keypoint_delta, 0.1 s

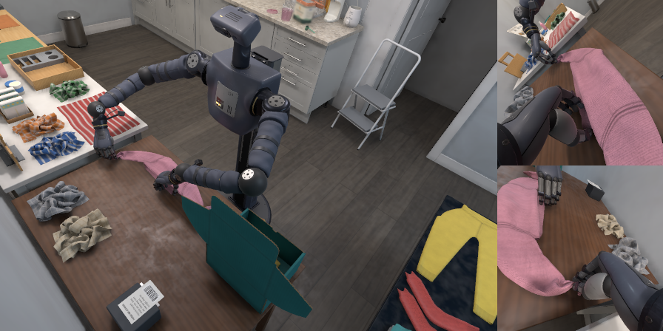R -530 1031 1016, 13 99 3, 22 0 -97, 0, tips 15 40 125, 22 53 126, 2 49 125, -13 47 121, -28 49 109. L -239 1042 844, -5 100 -3, 79 2 -61, 43, tips 15 -17 125, 21 -75 125, 4 -76 125, -13 -76 122, -28 -79 109. Base. Camera 1057, 8 71 70, 99 -11 0

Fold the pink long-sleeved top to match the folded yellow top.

R499500500t506544474i496472486m503490494r500500500l500500500 L500505500493500506510501493t500495499i500504500m500503500r500506500l500505500 B500500500
